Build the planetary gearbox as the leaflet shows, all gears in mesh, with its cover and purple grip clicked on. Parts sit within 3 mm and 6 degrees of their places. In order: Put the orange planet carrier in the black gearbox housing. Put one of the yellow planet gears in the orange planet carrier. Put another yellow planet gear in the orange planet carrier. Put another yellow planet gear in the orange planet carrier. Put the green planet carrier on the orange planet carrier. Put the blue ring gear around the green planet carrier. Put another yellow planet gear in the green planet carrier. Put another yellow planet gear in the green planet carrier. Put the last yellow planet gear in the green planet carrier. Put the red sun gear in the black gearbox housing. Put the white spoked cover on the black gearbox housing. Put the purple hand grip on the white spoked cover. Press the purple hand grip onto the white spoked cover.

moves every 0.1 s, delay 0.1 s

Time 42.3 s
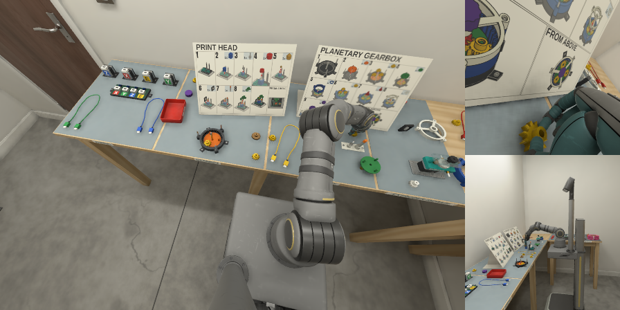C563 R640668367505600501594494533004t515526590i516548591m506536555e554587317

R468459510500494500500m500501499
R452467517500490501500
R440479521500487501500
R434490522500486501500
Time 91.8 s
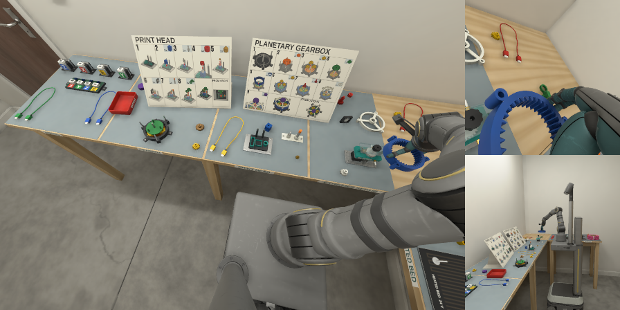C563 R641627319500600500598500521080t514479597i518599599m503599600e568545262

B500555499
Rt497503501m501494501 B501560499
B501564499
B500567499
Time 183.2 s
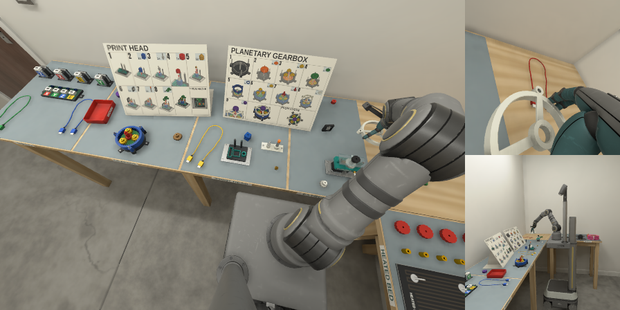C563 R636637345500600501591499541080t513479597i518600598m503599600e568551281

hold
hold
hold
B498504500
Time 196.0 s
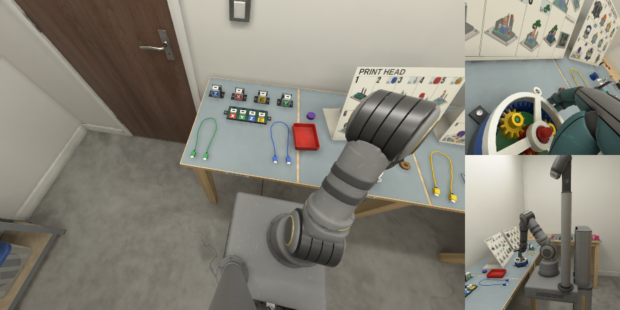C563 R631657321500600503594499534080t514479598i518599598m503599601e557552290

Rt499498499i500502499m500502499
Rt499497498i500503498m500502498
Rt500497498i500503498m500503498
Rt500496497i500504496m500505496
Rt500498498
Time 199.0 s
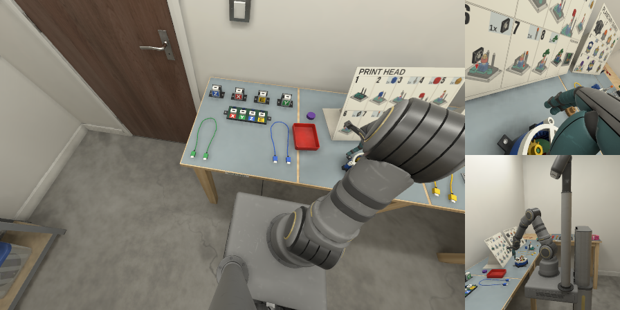C563 R621647335500600503594500535080t513484600i518592603m504593604e557547281

R453486552t500505503i500491501m500489501
R453489553499499500500t500509502i500491500m500488500
R454493554t500512502i500494500m500495500
R457496556499498500500t500513501i500495500m500495500
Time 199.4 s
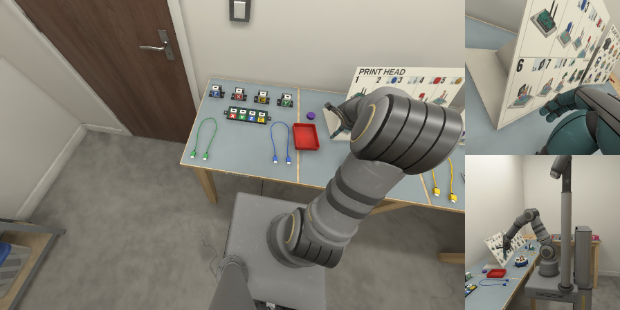C563 R606642352500600502593500536076t513489603i518578605m504578605e553548284

R466498560t500510500i500497500m500497500e500520532
R478500564499499500500t500508499
R492503566t500501500i500496500m500497500
R502509565t500501500i500499500m500499500
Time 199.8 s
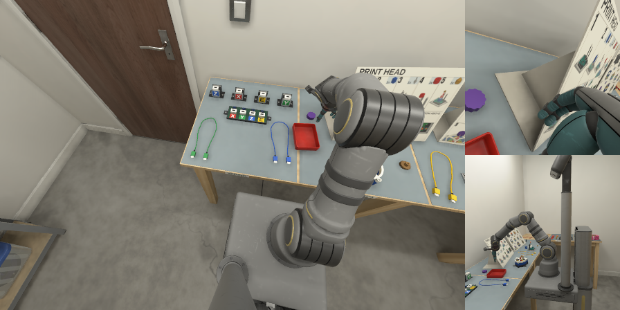C563 R594641370500600500593500537056t513504605i518572605m504573605e552553293

R506521555t500502500i500499500
R507533543t500505500i500498500m500499500
R506540527t500499500i500501500m499500500
R504538515t500501500
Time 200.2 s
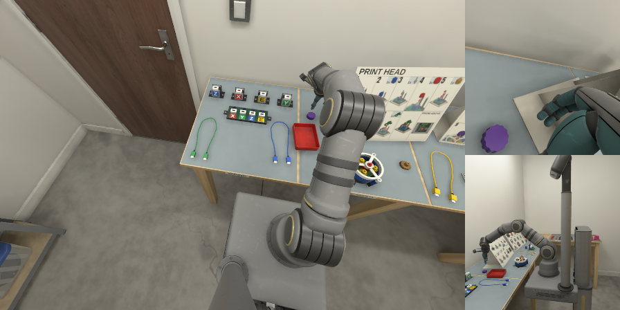C563 R594646389500600499593501537052t513506605i518570605m504571605e555567307

R503526506
hold
hold
hold
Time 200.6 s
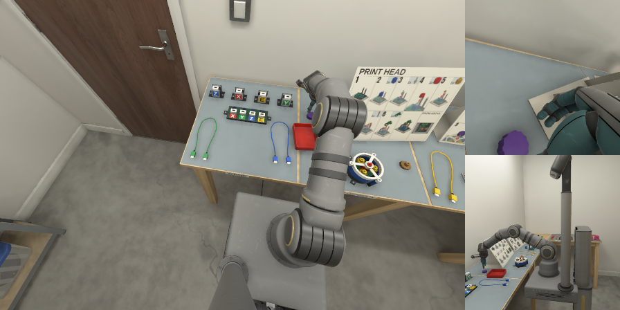C563 R595656393500600500593500537052t513507605i518571605m503571605e556575311

hold
hold
hold
R500499499
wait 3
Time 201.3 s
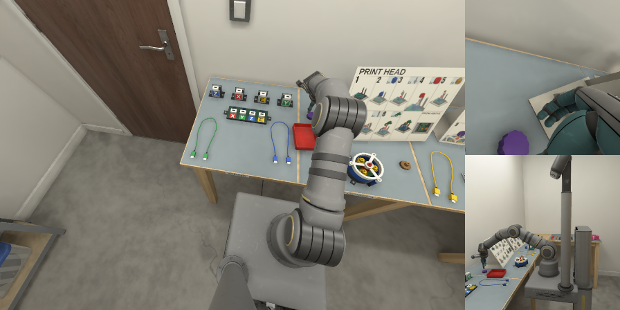C563 R595656393500600500593500537052t513507605i518571605m503571605e556574311

R500510500500499500500
R500520501
R500528501
R500529501
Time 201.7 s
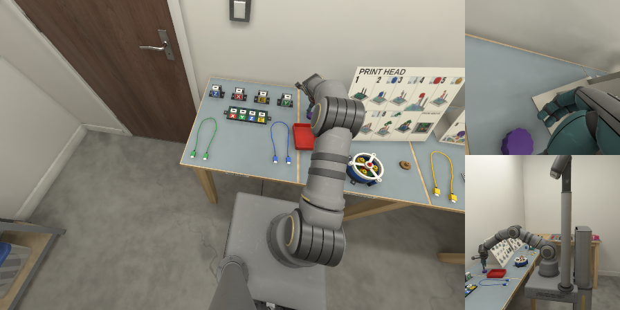C563 R595659393500600500593500538052t513507605i518571605m503571605e556575312

R500521500
hold
hold
hold
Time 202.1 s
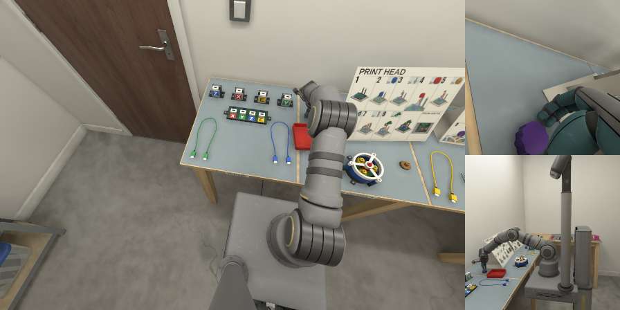C563 R595666393500600500592500538052t513507605i518571605m503571605e555580314

hold
Rt500502500i500497500m501497500
Rt500505500i500495500m501495500
Ri500495500
Rt500505500i500495500m500495500
Rt500504500i500495500m500495500
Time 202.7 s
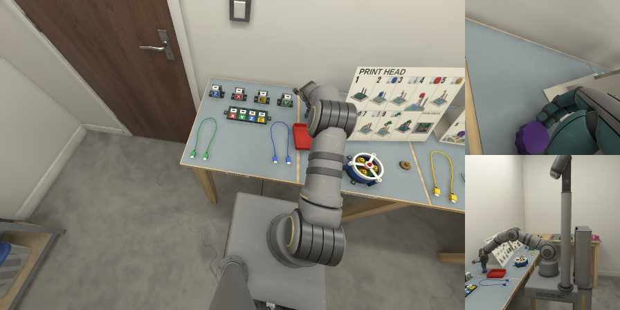C563 R595666393500600500592500538044t513510605i518567605m504567605e555580314

Rt500504500i500495500m500495500
Rt500504500i500495500m500495500
Rt500499500i500499500m500495500
Rt500503500i500499500m500499500
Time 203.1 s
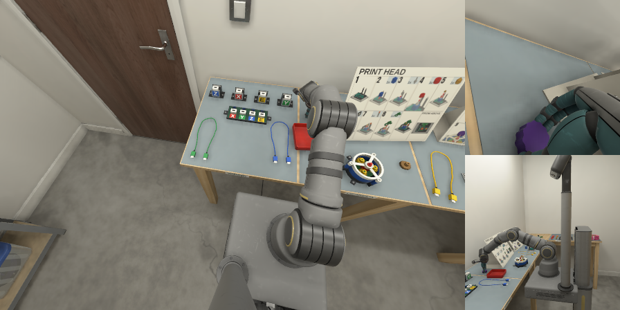C563 R595666393500600500592500538036t513512605i518562605m504561606e555580314

Rt500508499i500496499
Rt501513498i500493499m500499499
Rm500497499
R501498500i500493499m500495499
R501489499t500508499i500494499m500496499
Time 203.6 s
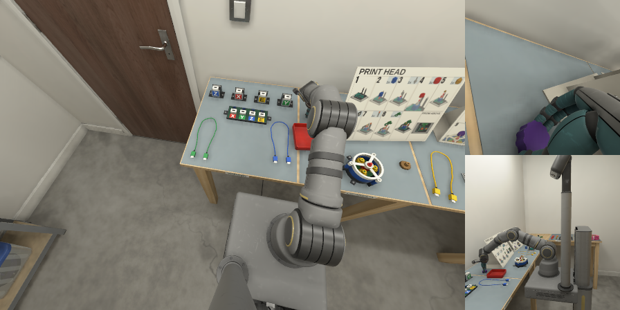C563 R595666393500600500592500538034t513515604i518562605m504562605e555580314

R500477497
R498463488
R496454476
R493456460e494448466
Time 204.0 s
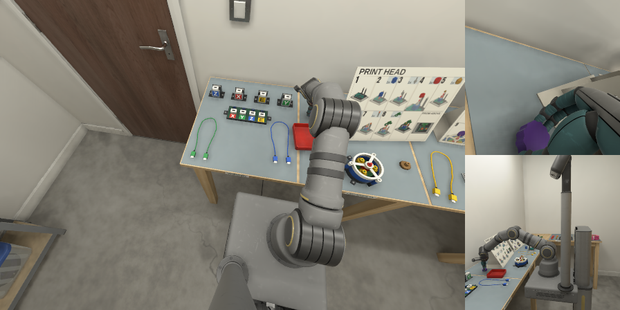C563 R595661392500600500592500538034t513515605i518561605m504562605e555576312

R491465447e491447459
R489478438t501510499i499493499m500496499e489451456
R489487433t501511498m500495499
R491493431499499500500t501512498i499492499
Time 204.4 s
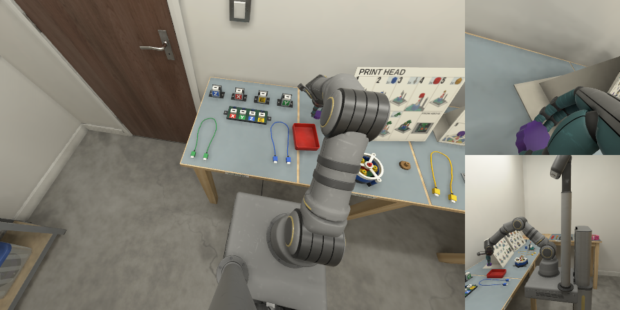C563 R592649378500600501592500538034t513515605i518561605m504562605e552560301

R494497430
R501498430499498500500
R510498431499497500500i500493498
R522496435499495500500
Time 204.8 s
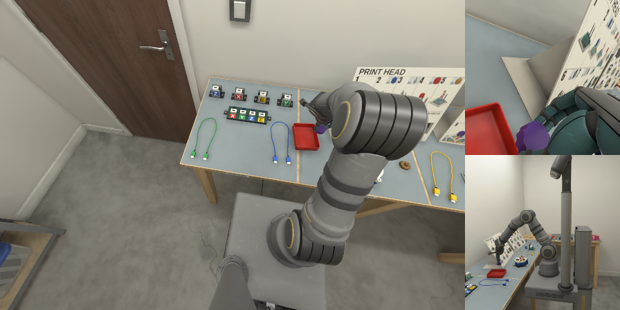C563 R590647356500600501592499539033t513515605i517561606m504561605e549548286

R533494441499493501500
R544492450499491501500
R552492459500490500500
R556492467500490500500
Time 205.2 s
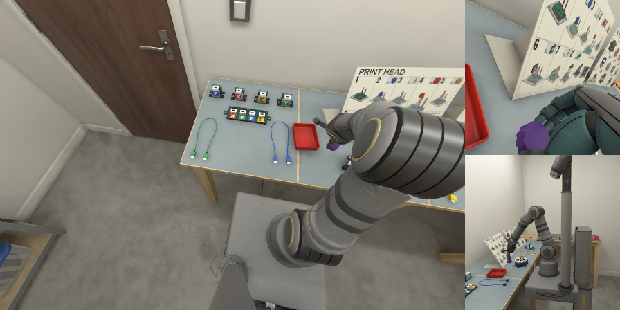C563 R599645337500600500589500546033t513515605i518561605m504561605e549543273

R556492473499490500500
R553493478499491500500
R551494481499491499500t501511498m500496499
R546498483500492499500t500508499i500495499m500497499
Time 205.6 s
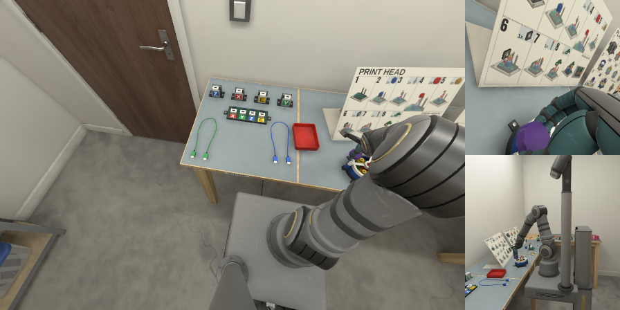C563 R618642326499600500583501556033t513515605i518561605m504561605e557543269

R540503485501493499500
R530507488501495500500
R519506492
R509503496500498500500
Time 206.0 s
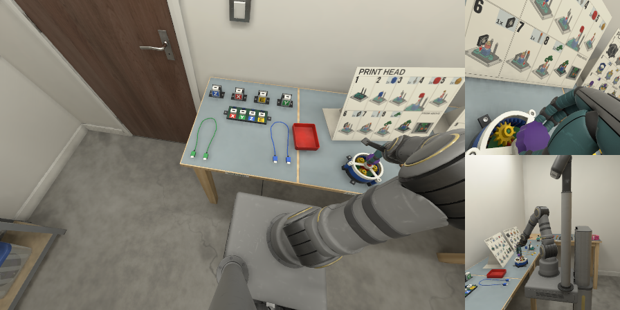C563 R629643322500600500579500562034t513514605i518561605m503561605e564545266

R503501499
hold
hold
hold
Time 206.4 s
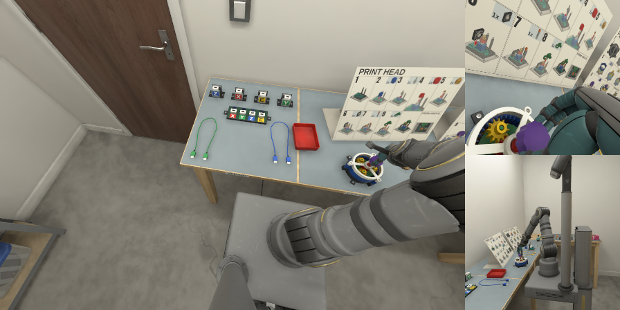C563 R631644321500600500578500563034t513514605i518561605m503561605e567546264

hold
hold
R499501501
hold
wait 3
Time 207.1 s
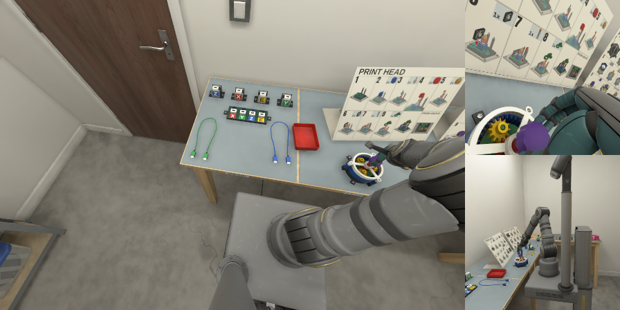C563 R631644321500600500578500563034t513514605i518561605m503561605e567546265

R500506501497502501500
R500511502495503501500
R500515503495503500500
R500514502
R501510501
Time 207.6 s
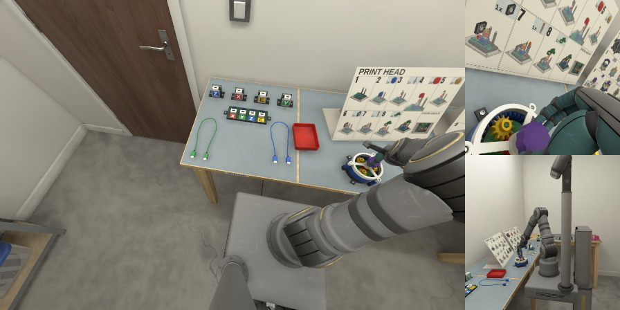C563 R631647321499600496579503561034t513514605i518561605m503561605e567546269

hold
hold
R500500500
hold
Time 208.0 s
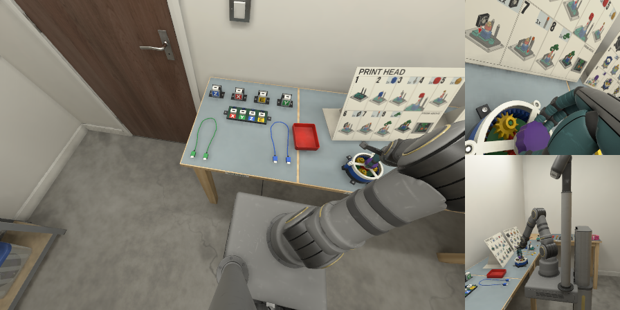C563 R631650321499600495580503561034t513514605i518561605m503561605e567547271

hold
Rt500505500i500498500m500498500
Rt500501500i500499500m500499500
Rt500499500i500501500m500501500
Rt500498500i500502500m500502500
Rt500498500i500503500m500503500
Rt500497500i500503500m500503500
Ri500505500m500505500
Rt500499500
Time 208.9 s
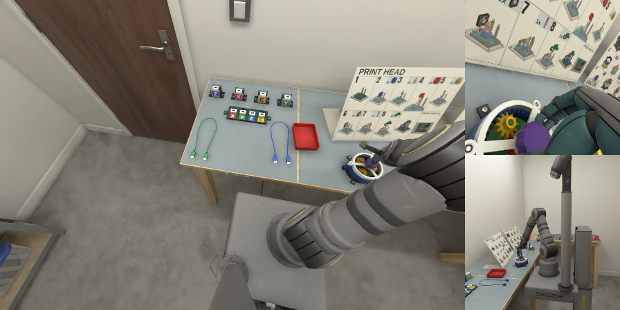C563 R631650321500600495580503561040t513511605i518564605m503564605e567547271

hold
hold
R500496501
R500489501
R497484498501500500500
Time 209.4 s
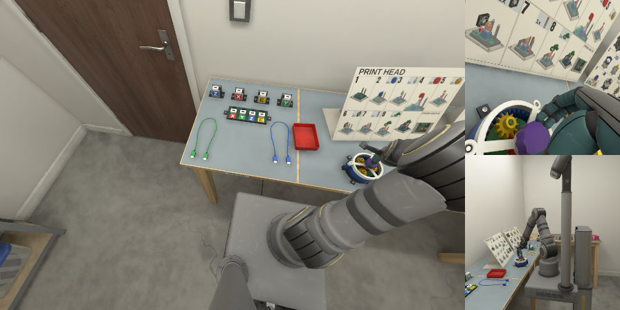C563 R631650321500600495580503561045t513510605i518568605m503568606e567547271

R491484493502499500500
R487490488503498500500
R484499486504497500500
R487506489
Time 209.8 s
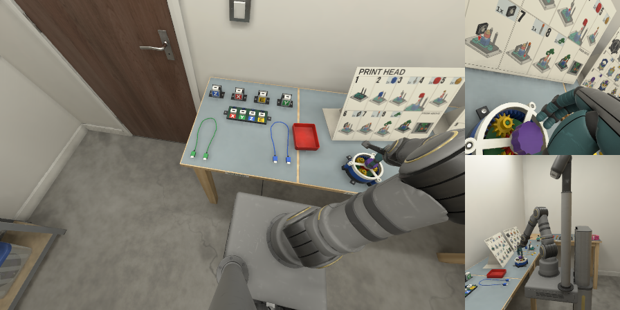C563 R629645320500600497579502561045t513510605i518568605m503568606e564545267

R492510493
R496511498
R499511500
R499512500
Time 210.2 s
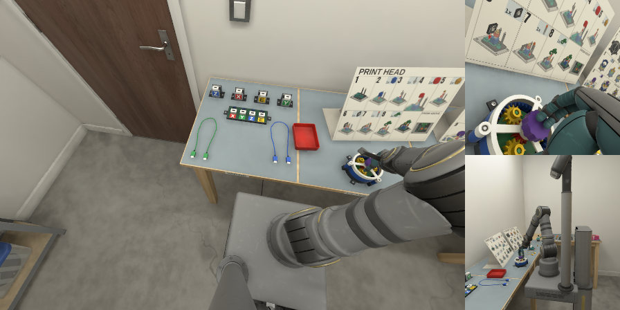C563 R626647317500600500578500563045t513510605i518568605m503568605e564544264

R499514500
R499515500
hold
R499509499
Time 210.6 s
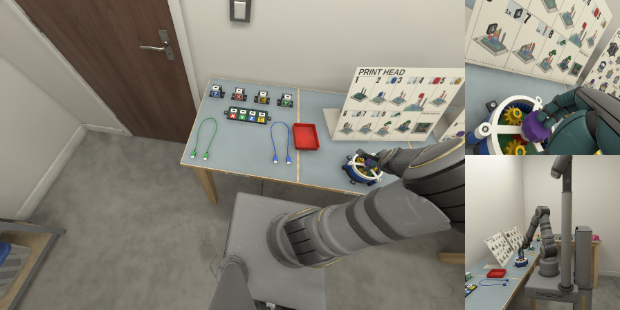C563 R626648318502600502578497563045t513510605i518567605m503567604e565545266

R499501499i500501501m500502502
R502495501i500502501
R506489505
R512490510m501501501
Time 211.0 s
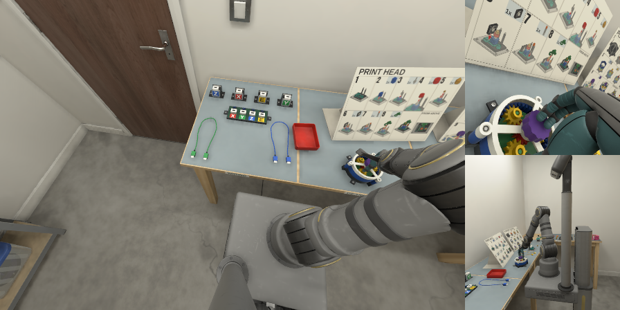C563 R626647317501600501578499563046t513510605i518569606m503568606e564544264

R516496513i500499500
R515506512m500499500
R510515509m500499499
R505516504
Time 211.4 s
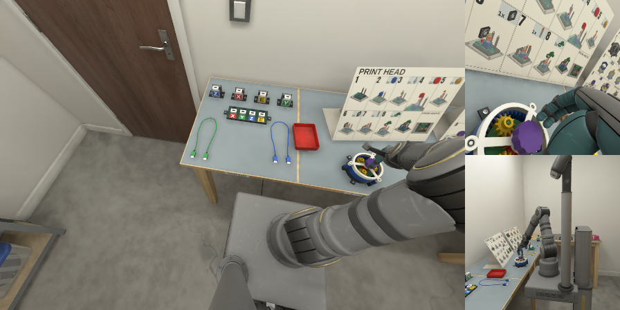C563 R630645320500600500578500563046t513510605i518568606m504569606e566545265

hold
hold
R500501501
hold
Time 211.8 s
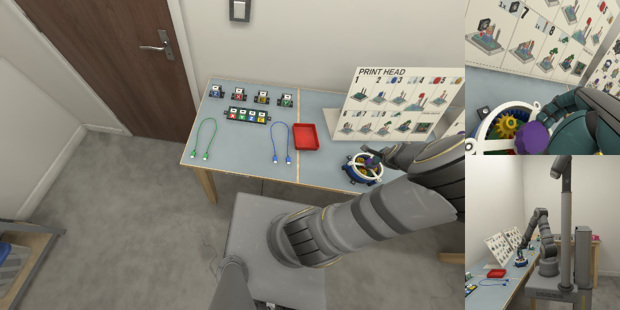C563 R631650321500600500578500563045t513510605i518568606m504568605e569547268

hold
hold
Rt500502500i500497500m500497500
Rt500505500i500495500m500495500
Ri500495500
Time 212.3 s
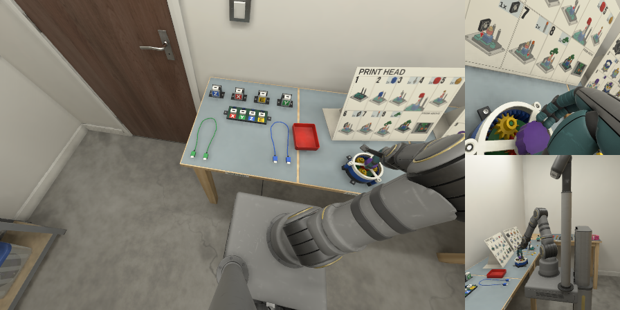C563 R631650321500600500578500563045t513510605i518568606m504568605e569547268

Rt500505500i500494500m500495500
Rt500505500i500494500m500495500
Rt500500499i500499499m500498500
Rt500505499i500497499
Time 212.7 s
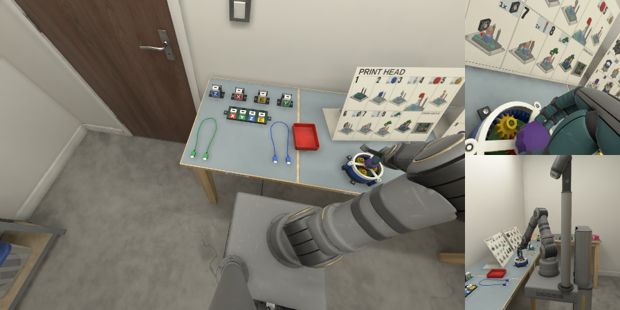C563 R631650321500600500578500563036t513514605i518562606m504562605e569547268

Rt501510498i500495498
R500500500t501513498i500492499m500498499
R500499500m500497499
R500498500m500496499
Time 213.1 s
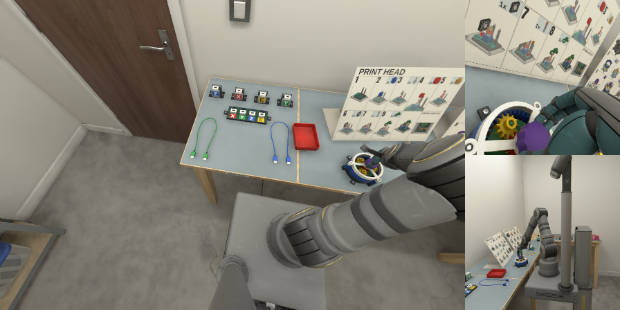C563 R631650321500600500578500563034t513515604i518561605m504563605e569547268

R500497500
R500497500t500507499i499495499m500497499
R500497501
hold
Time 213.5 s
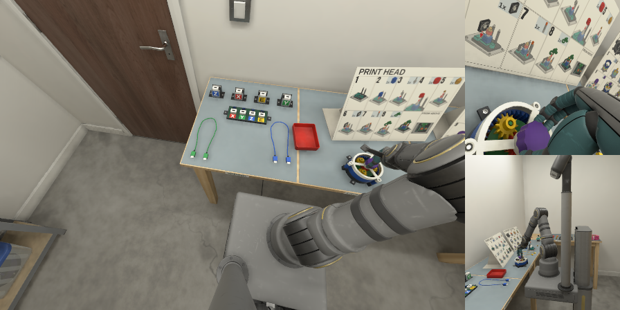C563 R631649321500600500578500563034t513515604i518561605m504562605e569547268

hold
hold
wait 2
R501502500t501506499i500496499m500498499
R501504500t500502500i500499500m500499500
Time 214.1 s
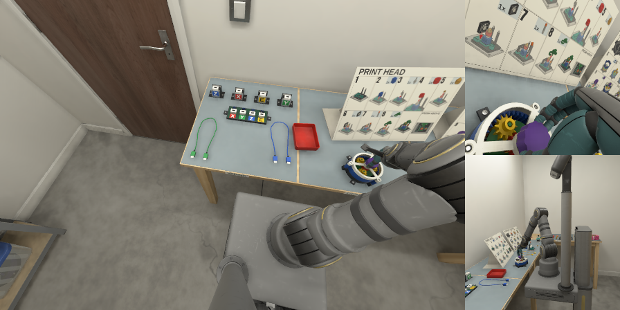C563 R631649321500600500578500563034t513515604i518561605m504562605e568547268

Rt500499500i500501500m500501500
R500501500t500499500i500501500m500502500
R500492500t500498500i500502500m500502500
R500481500t500498500i500503500m500503500
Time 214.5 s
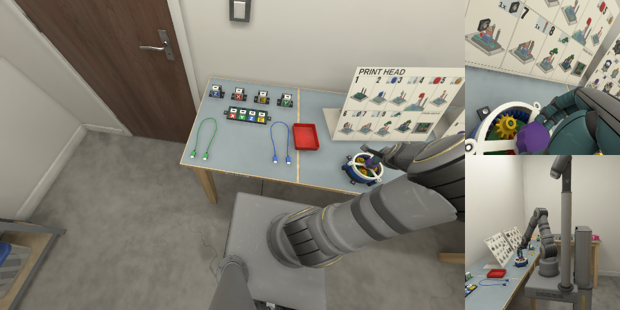C563 R631650321500600500578500563037t513513604i518562605m504563605e569547268

R502467498t500495500i500507500m500505500
R505458493t500497500m500505500
R512458483
R519463473
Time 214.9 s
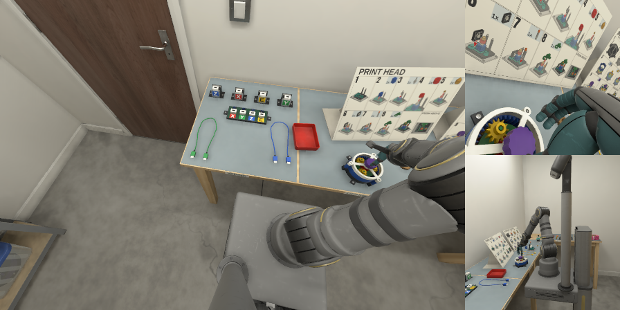C563 R631641321500600500578500563046t512510604i518568605m504568605e566545263

R525471464
R528477461
R526482463
R521487470
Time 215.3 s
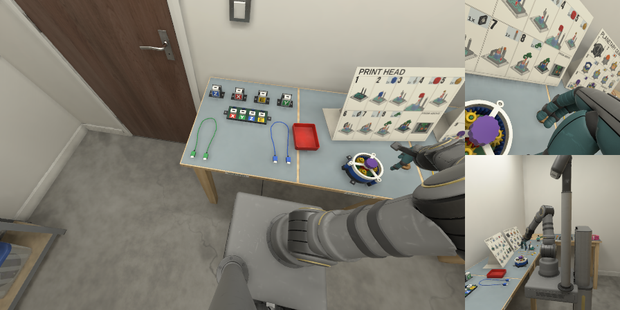C563 R638631311500600500578500563047t512509604i518570605m504569605e562543257

R513492481
hold
hold
R501500500
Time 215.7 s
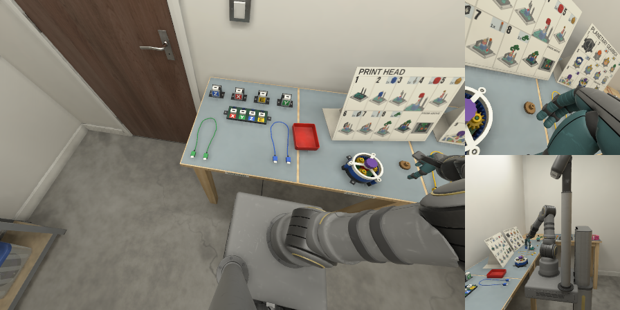C563 R643627303500600500578500563047t512509604i518570605m504569605e563543254

hold
hold
hold
hold
